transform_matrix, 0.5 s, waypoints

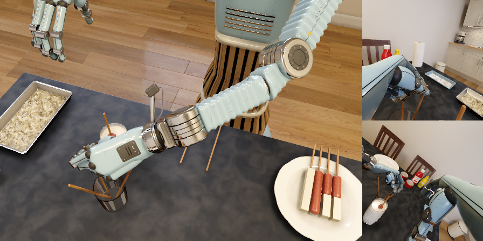R 497 -338 374, 0 0 -100, 100 0 0, 108, tips 16 23 126, 25 155 127, 7 155 127, -11 156 122, -28 156 103. L 673 -254 204, -32 -67 -67, -86 50 -8, 0, tips 18 -79 126, 17 -98 128, 7 -70 80, -10 -64 61, -22 -62 53. Camera 947 61 804, -57 -19 -80, -32 95 0
right matrix: 0.000 1.000 0.003 0.497 1.000 0.000 0.003 -0.338 0.003 0.003 -1.000 0.374; gripper: 0.108; thumb: 0.016 0.023 0.126; index: 0.025 0.155 0.127; middle: 0.007 0.155 0.127; ring: -0.011 0.156 0.122; little: -0.028 0.156 0.103
left matrix: -0.394 -0.860 -0.324 0.673 -0.551 0.503 -0.665 -0.254 0.735 -0.084 -0.673 0.204; gripper: 0.000; thumb: 0.018 -0.079 0.126; index: 0.017 -0.098 0.128; middle: 0.007 -0.070 0.080; ring: -0.010 -0.064 0.061; little: -0.022 -0.062 0.053

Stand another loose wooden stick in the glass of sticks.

right matrix: 0.000 1.000 0.000 0.497 1.000 0.000 0.001 -0.338 0.001 0.000 -1.000 0.374
left matrix: -0.389 -0.860 -0.331 0.673 -0.551 0.504 -0.665 -0.254 0.739 -0.076 -0.670 0.202; gripper: 0.002; thumb: 0.018 -0.071 0.128; index: 0.016 -0.109 0.128; middle: 0.007 -0.069 0.081; ring: -0.010 -0.061 0.067; little: -0.021 -0.062 0.058
